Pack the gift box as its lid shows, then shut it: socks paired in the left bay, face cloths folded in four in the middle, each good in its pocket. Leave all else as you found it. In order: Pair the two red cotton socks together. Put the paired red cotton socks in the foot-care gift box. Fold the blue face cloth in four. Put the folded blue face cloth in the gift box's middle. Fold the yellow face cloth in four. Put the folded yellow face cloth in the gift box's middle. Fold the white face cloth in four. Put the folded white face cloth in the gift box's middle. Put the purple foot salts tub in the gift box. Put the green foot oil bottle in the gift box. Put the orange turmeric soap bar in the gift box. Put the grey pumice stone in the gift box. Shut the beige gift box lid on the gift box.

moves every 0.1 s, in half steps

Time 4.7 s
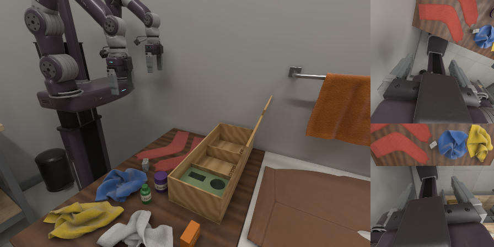C523 R434537430499600500466500406094e381436437 L458526495499600500467500406094e406434525

R498498501 L498498501
R512500498498500496500
R535504493496502488500
R563508487492502480500 L500500500
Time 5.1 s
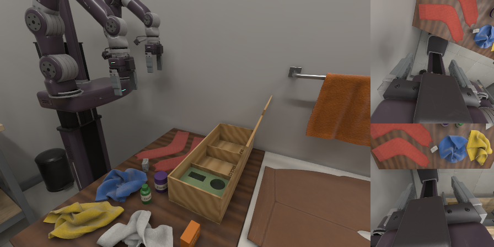C523 R439537429505600498465500406094e383436437 L457525495499600500467500406094e406434525

R587508481487502471500
R600508479487502466500
R602508480487504466500
R598508480487504466500
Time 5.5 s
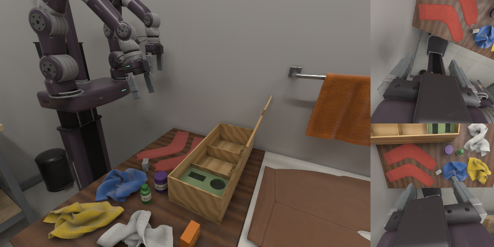C523 R459540424526596488463499407094e391439437 L458526495499600500467500406094e406434525

R596508481487502466500
R597506478487502466500
R596504481487502466500
R598504480486502464500
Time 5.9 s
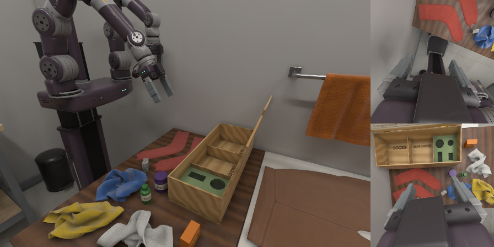C523 R480542420546586479461499408094e401444436 L458526495499600500467500406094e406434525

R601504481486502464500
R598502480486502464500
R596500481486504464500
R579498483489502470500
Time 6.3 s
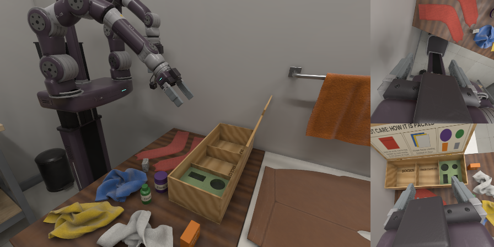C523 R500543416564571470459499409094e407459437 L458526495499600500467500406094e406434525

R559498487492502477500
R533496494494500485500
R512496498
hold
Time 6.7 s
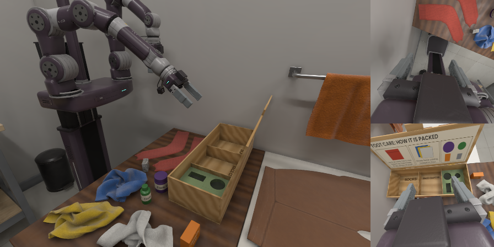C523 R507543414570564468459500409094e409468437 L458526495499600500467500406094e406434525

hold
hold
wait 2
R498496501
hold
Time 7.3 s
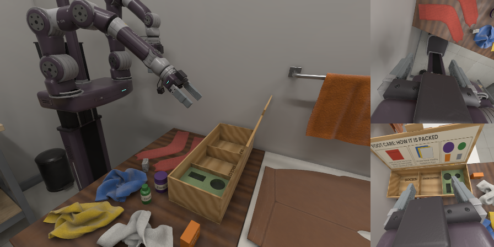C523 R507543414570564468459500409094e409468437 L458526495499600500467500406094e406434525

hold
R496500500501502502497 L500500500500500500497
R489512501504504503500 L508516498
R482528505508508507494 L522534495500498500494
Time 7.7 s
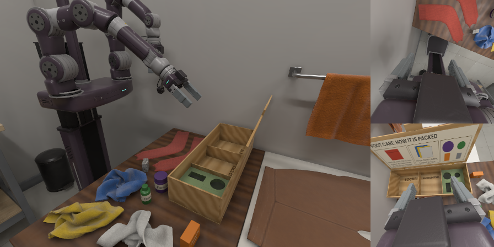C523 R506544414569565468457500410091e409468437 L459527494499600500467500406091e407435524

R476548506513512511500 L537558489
R470562507515516515495 L550574487499496498495
R465566507516516517500 L554580487499496498500
R465562507516516517494 L552576486499496498494
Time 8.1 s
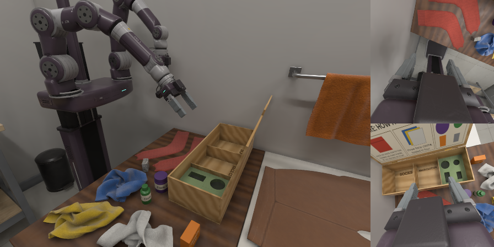C523 R501554416560573468449504414080e413469437 L467539492499600500469500405080e422438517

R465562507516516517500 L548574488
R463562508517518516495 L548574488499496498495
R464560510517516516500 L548576488
R466560509516516517494 L550576487501496497494
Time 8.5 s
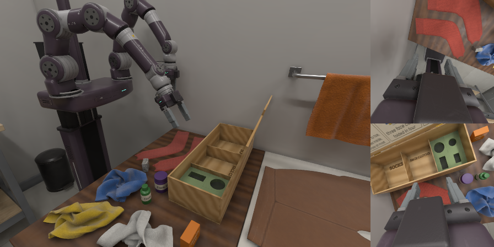C523 R494569417546584471437508422069e419471437 L479557490498600500471500404069e438447510

R466562509516516517500 L550576487
R466562509515516515495 L550574487499496498495
R464560510515516515500 L550574487
R464558510516516514495 L550574487498496496495
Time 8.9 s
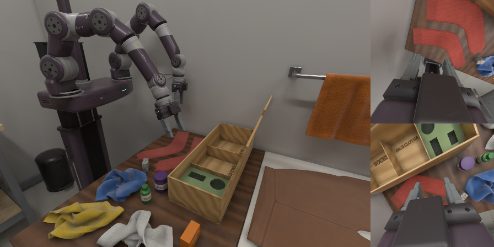C523 R488580419534591475429508430058e425475436 L488571487498600501474500404058e452460504

R464560510517516516500 L550576487
R466560509516516517494 L550574487499496498494
R466560509516516517500 L550574487
R466558509516516514495 L550574487499496498495
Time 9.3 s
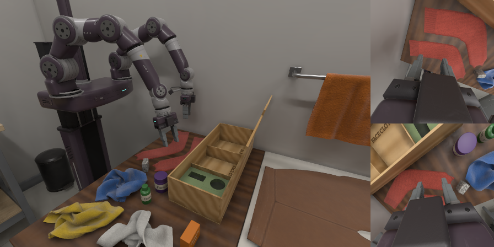C523 R480595421519597484419506441047e432480434 L500589484499600500476500403047e463475501

R464558510516516514500 L550574487
R465558511515516515494 L550574487500496496494
R465558511515516515500 L551574489
R467556510515516515500 L548572488499496498500
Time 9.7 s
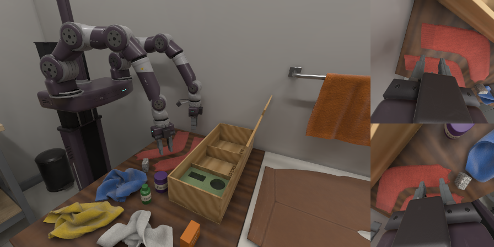C523 R473607423507600493412503452036e437489431 L511605482499600500479500402036e470493498

R473542509513512511500 L538556491
R480530506509508509500 L528540492
R488512504505504504500 L513518495
R494504501503502501497 L502506499499500498497
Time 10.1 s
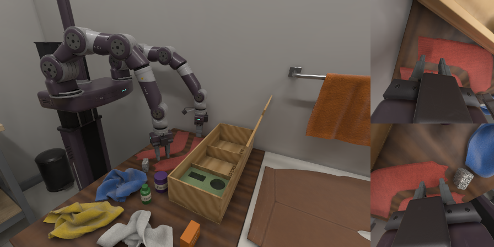C523 R470614424499600500409499458036e440494429 L517615480499600500480500402036e473506498

R496498502502500499497 L498496501499500498497
hold
hold
hold
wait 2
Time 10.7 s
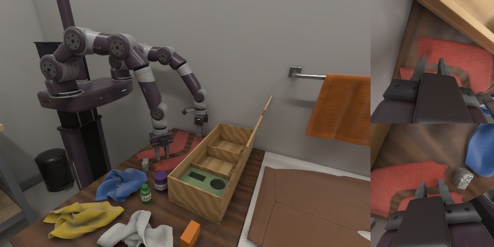C523 R469614425500600501409500458033e439494429 L517614481500600500480500402033e473505498

L496496500
hold
hold
hold
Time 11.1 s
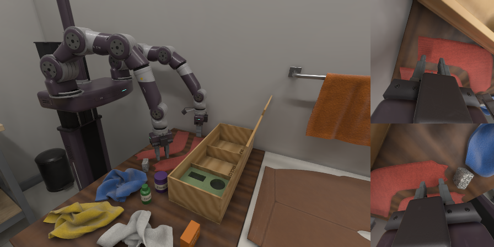C523 R469614425500600501409500458033e439494429 L517614480500600500480500402033e473505498

R499508498 L498508501
R499520498 L498520501
R498532496497500499500 L498532501501498497500
R499536498 L500538500
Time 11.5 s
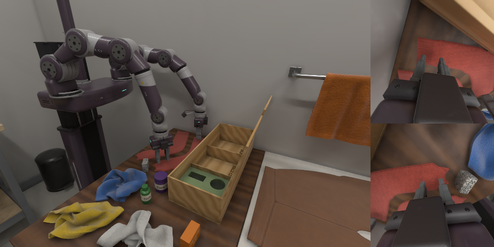C523 R470620424500600500409500458033e440498428 L517619481500600500481500402033e473509498

R499530498 L499532498
R499520498 L499522498
R497510499 L498510501
hold
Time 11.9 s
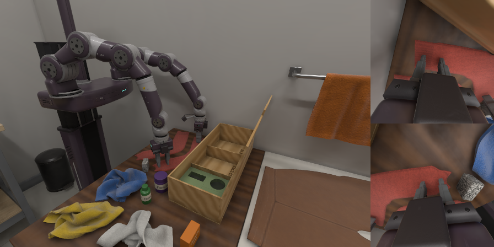C523 R470624424500600500409500458033e441503428 L517624480501600500481500402033e473514498

hold
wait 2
R498500501 L497500499
R498502501 L497502499
R498504501 L498504501
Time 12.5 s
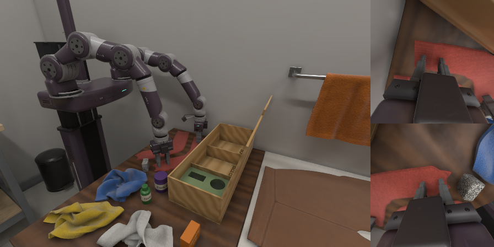C523 R470624424500600500409500458033e441503428 L517624480501600500481500402033e473514498

L498504501
R497502499 L498504501
R497502499 L498502501
R498504501 L498502501
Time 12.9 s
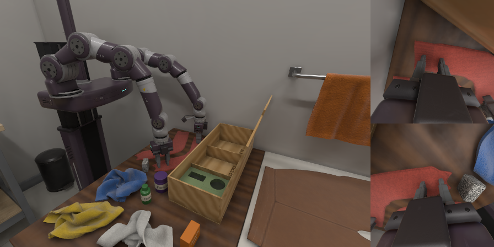C523 R470625424500600500409500458033e441504428 L517625481501600500481500402033e473515498

R498504501 L497502499
L497504499
L498504501
L498504501
hold
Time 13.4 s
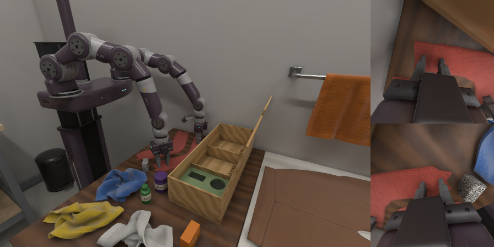C523 R470625424500600500409500458033e442504428 L517626480501600500481500402033e473516498

hold
R500504500500500500493 L497504499500500500494
R501502502 L498504496
R501502502500500500496 L496504497500500500495
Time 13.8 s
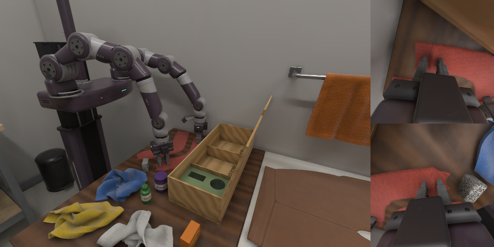C523 R470625424500600500409500458026e442504428 L517626480501600500481500402027e473517497

R504504503 L495502496
R504502503500500500495 L495504496500500500495
R504502503 L495504496
R504504503500500500496 L495502496500500500496
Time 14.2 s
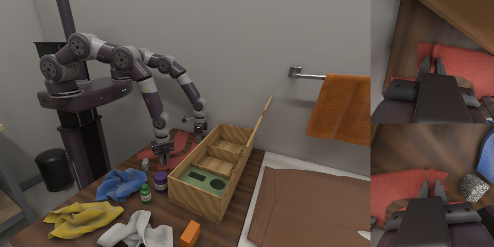C523 R471625425500600500409500458015e442505429 L517626479501600500480500402015e473517497

R504502503 L495504496
R504502503500500500495 L495504496500500500495
R504504503 L497504495
R504502503500500500495 L495504496500500500495
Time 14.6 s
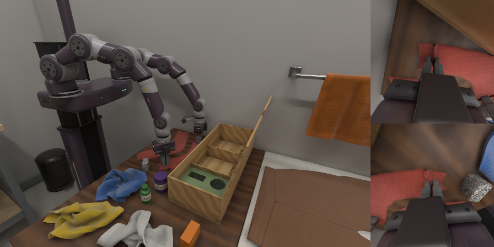C523 R472625425500600500409500458004e442505429 L517626478501600500480500402005e473517496

R504502503500500500495 L495502496500500500495
L495504496
R501504502
L497502499
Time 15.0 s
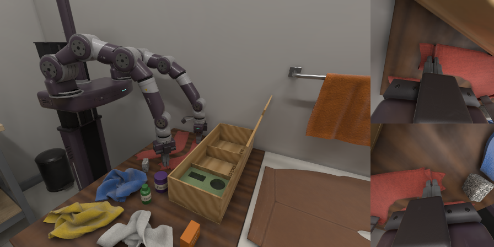C523 R473625425500600500409500458004e442505429 L517626477501600500480500402005e473517496

R498502501500500500490 L497502499500500500490
R498502501
hold
hold
R496490502 L495490503
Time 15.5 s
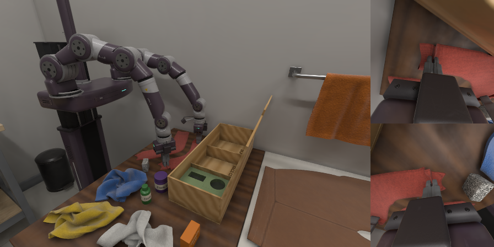C523 R473625425500600500409500458004e442505429 L516626477501600500480500402004e473517496

R496476505 L493478504
R494462505 L494462505
R492454506 L490452507
R489450508 L487448509
